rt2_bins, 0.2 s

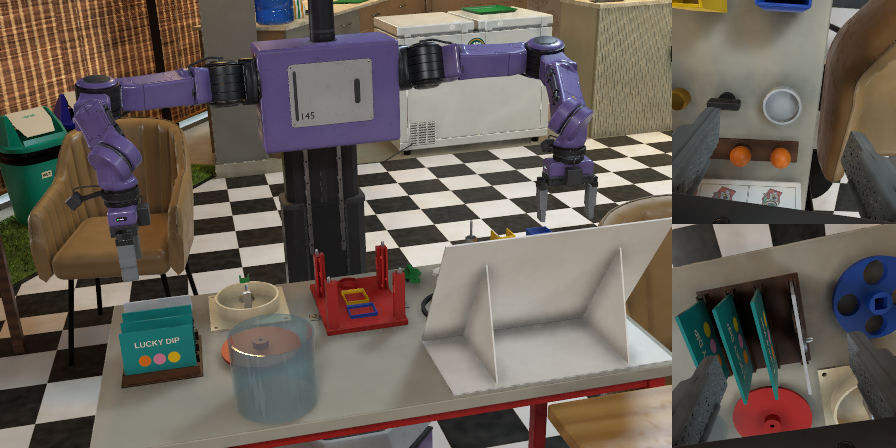R 495 -473 191, 0 0 -100, -100 1 0, 94. L 445 443 161, 0 0 -100, 14 99 0, 94. Base. Camera 1896 -327 770, -92 17 -36, 20 98 -5

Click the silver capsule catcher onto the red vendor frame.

0 138 129 111 128 124 128 109 135 128 106 128 128 128 54 128 128 128
